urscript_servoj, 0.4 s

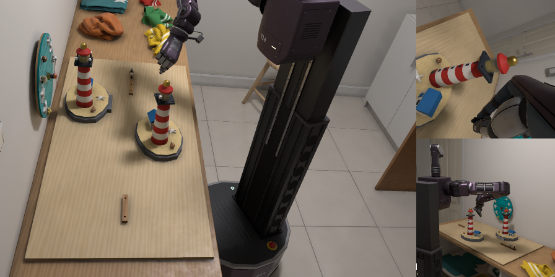R joints 99 65 -127 137 26 -42 30, 412 -156 243, 39 -20 -90, 45 89 0, 0, tips 12 32 105, 14 45 106, 5 37 55, -8 35 48, -18 34 44. Torso joints 799. Base. Camera 966 977 1032, -44 -63 -64, -88 45 17
servoj([1.7241, 1.1426, -2.2138, 2.3996, 0.4541, -0.7284, 0.5188])
rq_move(255)
set_thumb([0.012, 0.032, 0.105])
set_index([0.014, 0.045, 0.106])
set_middle([0.005, 0.037, 0.055])
set_ring([-0.008, 0.035, 0.048])
set_little([-0.018, 0.034, 0.044])
set_torso([0.799])
set_base([0.000, 0.000, 0.0000])

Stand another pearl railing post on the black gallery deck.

servoj([1.7188, 0.8254, -1.9323, 2.4921, 0.6471, -1.1121, 0.7438])
set_thumb([0.014, 0.042, 0.102])
set_index([0.015, 0.036, 0.103])
set_ring([-0.009, 0.035, 0.048])
set_little([-0.018, 0.035, 0.044])
set_torso([0.798])
